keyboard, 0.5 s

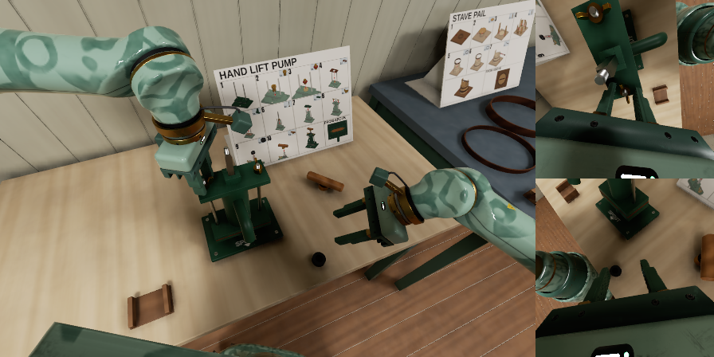R 159 469 234, -67 74 8, 12 0 99, 54. L -120 350 268, 1 100 0, -18 1 -98, 31. Base. Head 9 52. Camera 584, 0 79 62, 100 0 0

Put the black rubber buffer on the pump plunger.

R> a5 f34 s39 L> a24 r50 w39 i9 l3
